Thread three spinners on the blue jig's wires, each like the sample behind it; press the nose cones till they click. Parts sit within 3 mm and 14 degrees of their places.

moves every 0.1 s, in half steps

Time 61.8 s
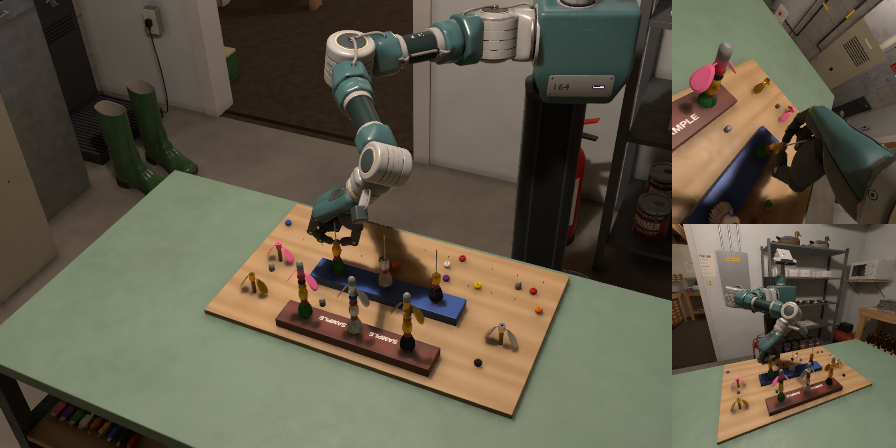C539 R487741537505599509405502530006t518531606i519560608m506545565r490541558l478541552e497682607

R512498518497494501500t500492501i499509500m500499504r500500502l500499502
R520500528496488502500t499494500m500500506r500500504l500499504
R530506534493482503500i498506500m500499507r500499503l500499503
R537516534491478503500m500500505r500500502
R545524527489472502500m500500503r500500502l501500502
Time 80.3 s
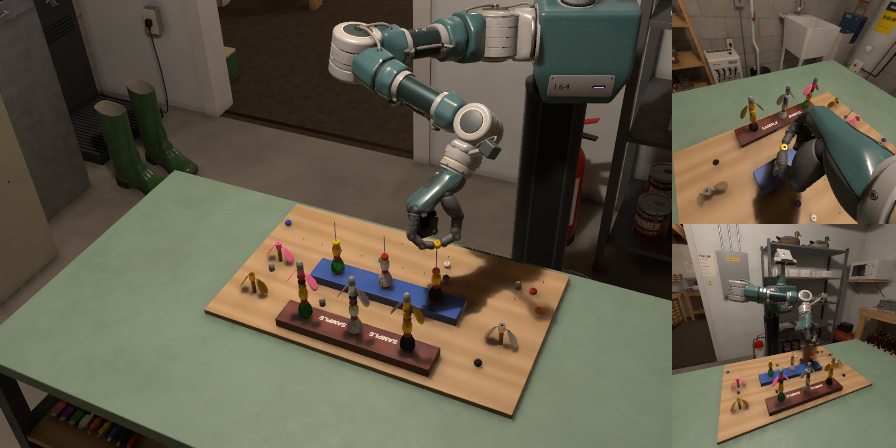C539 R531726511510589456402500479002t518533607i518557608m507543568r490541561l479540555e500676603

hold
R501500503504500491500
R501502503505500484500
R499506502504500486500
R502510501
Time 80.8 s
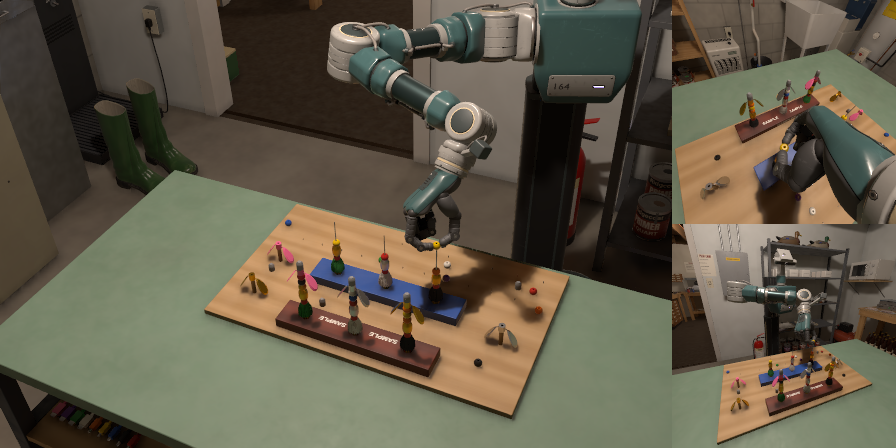C539 R531728512517589458403508479002t518533607i518557608m507543568r490541561l479540555e499677605

R504512501
R504512501
R503518502
R501526503
R501532503
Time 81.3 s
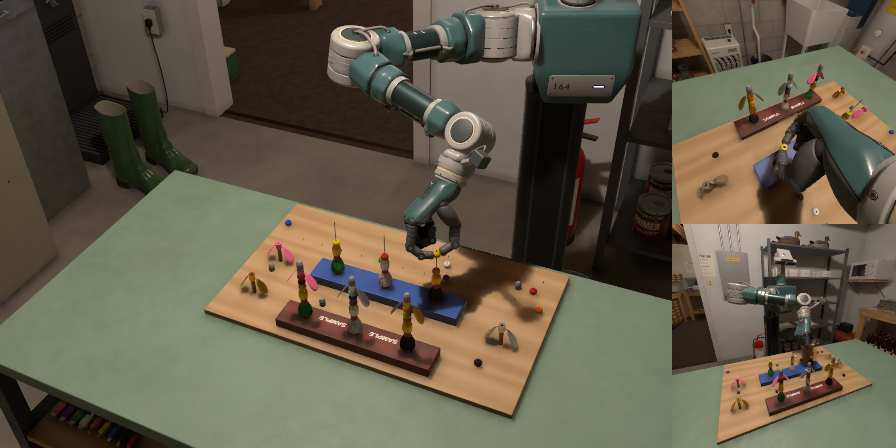C539 R531733512517589458403508479002t518533607i518557608m507543568r490541561l479540555e499678604

R502532501
R503526502e502502497
R503518502e501500498
R503506502
hold
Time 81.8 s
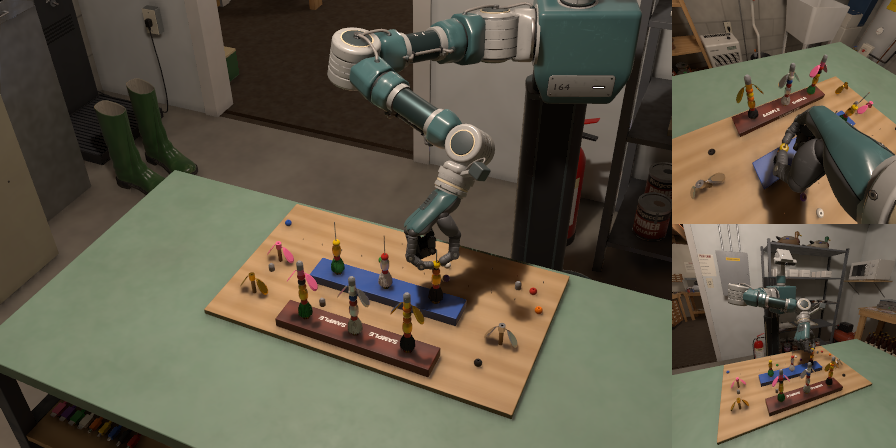C539 R531738512517589458403508479002t518533607i518557608m507543568r490541561l479540555e499679604

hold
hold
R502500501t500501499i500498500
R502502501t499500500i500499500
R502502501t500499500i500501500
Rt500498500i500502499
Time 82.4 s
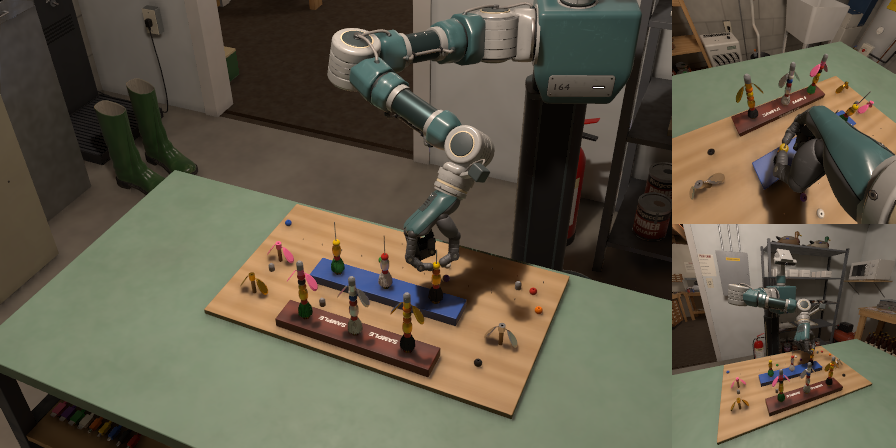C539 R531738512517589458403508479003t517532607i518558609m507543568r490541561l479540555e499680603

R502500504t501497499i500502499
R503496507t500497500i499503500
R501478510t500492501i499509500m500500502r500500502l500500502
R503458507502500501500t499494500i499509500m500500504l500499502
R506446494503500502500t499497499m500500504r500500502l500499503
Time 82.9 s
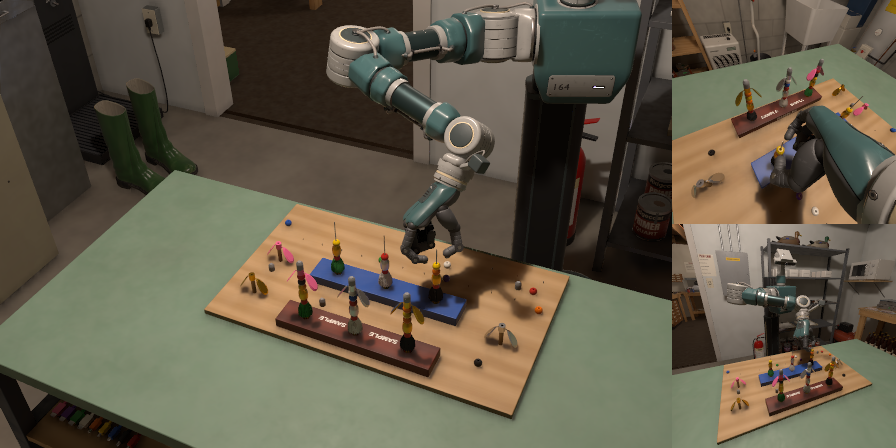C539 R531733513516590459403508479016t517524607i517568608m507543571r490540563l479539557e499679605

R511448476505500503500m500500503r500500502l500500502
R516464453507500504500m500500502r500500502l500500502
R521484435508500505500r500500502
R527516422507502507500
R532540415509502508500
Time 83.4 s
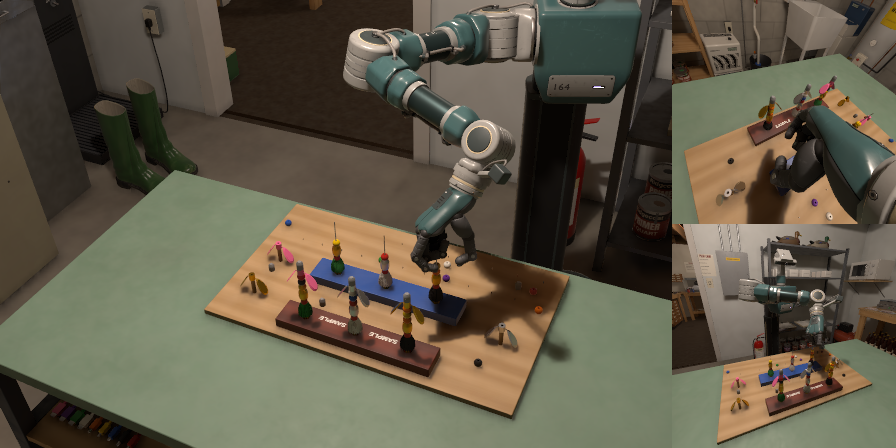C539 R535730498512593465402505480016t517525606i517569608m507543574r490540566l478539559e508675592

R534564422509504508500
R537576433510506507500
R534588445510508507500
R532588452509508508500
R527580458506506506500
